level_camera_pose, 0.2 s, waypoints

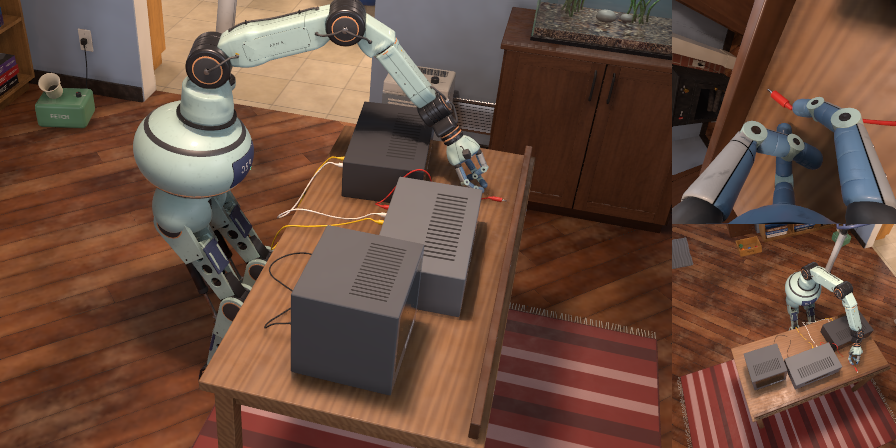R 453 1260 1957, 60 73 -34, -69 68 25, 29, tips 0 28 103, 17 10 147, -17 10 146. Base. Camera 1307, 2 58 81, 100 -3 0
R613815739560573466431568525029t500500500i500500500m500500500 B500500500

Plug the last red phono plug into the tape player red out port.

R617820738561572467431569523029
